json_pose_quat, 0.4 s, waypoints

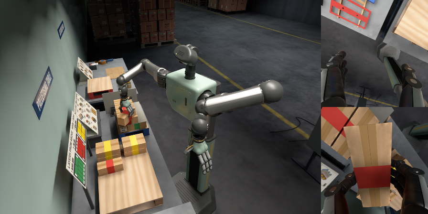R 285 -513 356, 0 1 -100, -49 87 1, 66, tips 0 -45 145, 23 39 146, 0 39 147, -23 39 147. L 331 353 551, 0 0 -100, 0 -100 0, 126, tips 0 76 145, 23 -74 147, 0 -74 147, -23 -74 147. Base. Camera 897 834 1364, -49 -68 -55, -80 60 -3
{"right": {"position": [0.285, -0.513, 0.356], "rotation": [0.003, -0.253, 0.968, 0.005], "gripper": 0.066, "thumb": [0.000, -0.045, 0.145], "index": [0.023, 0.039, 0.146], "middle": [0.000, 0.039, 0.147], "ring": [-0.023, 0.039, 0.147]}, "left": {"position": [0.331, 0.353, 0.551], "rotation": [0.000, 1.000, 0.000, -0.001], "gripper": 0.126, "thumb": [0.000, 0.076, 0.145], "index": [0.023, -0.074, 0.147], "middle": [0.000, -0.074, 0.147], "ring": [-0.023, -0.074, 0.147]}, "base": [0.000, 0.000, 0.000]}

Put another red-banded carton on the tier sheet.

{"right": {"position": [0.179, -0.617, 0.357], "rotation": [-0.001, -0.380, 0.925, 0.004], "gripper": 0.051, "thumb": [0.000, -0.029, 0.143], "index": [0.023, 0.031, 0.145], "middle": [0.000, 0.030, 0.146], "ring": [-0.023, 0.030, 0.146]}, "left": {"position": [0.332, 0.353, 0.551]}, "base": [0.000, 0.000, -0.001]}
